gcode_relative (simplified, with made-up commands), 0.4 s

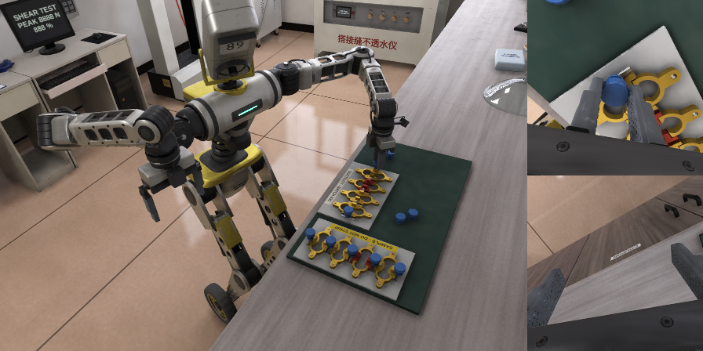R 292 -362 297, 0 0 -100, 0 100 0, 110. L 372 332 61, 0 0 -100, 84 -54 0, 26. Base. Camera 934 -608 881, -61 48 -63, 66 74 -8

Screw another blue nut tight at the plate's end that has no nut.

T2 G91 G1 X0.3 Y-0.2 Z-0.1 A0.0 B0.0 C-50.8 S0.2
